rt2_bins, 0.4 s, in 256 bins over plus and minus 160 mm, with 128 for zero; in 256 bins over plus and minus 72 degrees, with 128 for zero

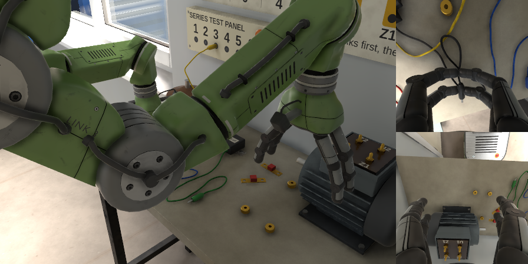R 376 -263 207, 0 0 -100, 0 100 0, 126, tips 18 -74 147, 18 74 147, -18 74 147, -18 -74 147. L 422 212 32, 5 -2 -100, -45 -89 0, 0, tips 19 0 129, 18 -13 128, -18 -12 130, -18 10 128. Base. Camera -78 -494 577, 59 62 -52, 71 -70 -3

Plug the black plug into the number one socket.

0 128 128 128 128 128 128 0 128 128 128 128 128 128 128 128 128 128 128 128 137 135 165 129 128 155 255 128 128 128 128 128 128 128 128 128 128 128 128 128 128 128
